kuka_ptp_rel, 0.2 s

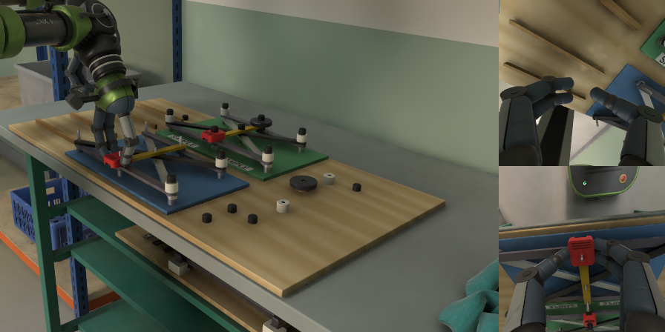R joints -24 -16 102 -37 -101 -68, 332 -179 62, 2 1 -100, 1 100 1, 31, tips 0 -25 145, 12 24 146, -12 24 146. L joints -12 -7 102 33 -71 122, 439 87 107, 0 0 -100, 41 -91 0, 21, tips 0 20 129, 12 -19 131, -12 -19 131. Torso joints 817. Base. Camera -161 -1029 429, 65 66 -37, 72 -69 4

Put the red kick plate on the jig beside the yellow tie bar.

R: GRIP(34.4)
R: SET_thumb({thumb_x 0.0, thumb_y -6.9, thumb_z 1.1})
R: SET_index({index_x 0.0, index_y 5.9, index_z 1.0})
R: SET_middle({middle_x 0.0, middle_y 6.0, middle_z 1.0})
L: GRIP(21.4)
